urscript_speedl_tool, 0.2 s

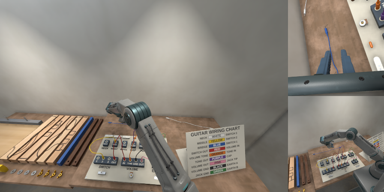R -96 612 588, 61 77 19, -23 41 -88, 21. Base. Camera 769, 0 53 85, 100 0 0

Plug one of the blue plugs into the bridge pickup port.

speedl(in_tool([0.044, -0.113, 0.195, -0.21, 0.36, -0.52]), a=5)
rq_move(206)
set_base([0.000, 0.000, 0.00])
